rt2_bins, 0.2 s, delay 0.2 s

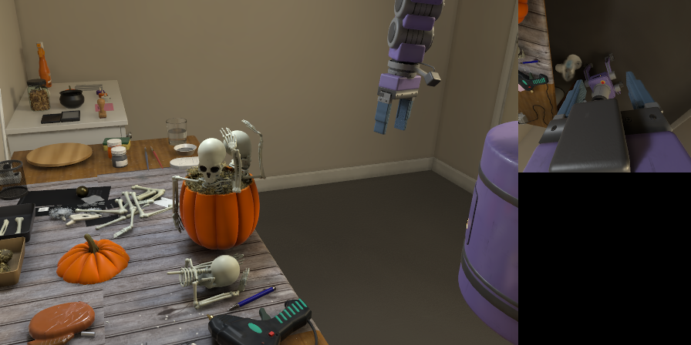R 432 -272 295, 6 8 -99, -20 -98 -9, 76. Base. Camera 35 815 638, 54 -75 -39, -81 -59 1

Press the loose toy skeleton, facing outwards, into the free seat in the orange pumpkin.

0 135 146 120 142 125 103 49 128 128 128
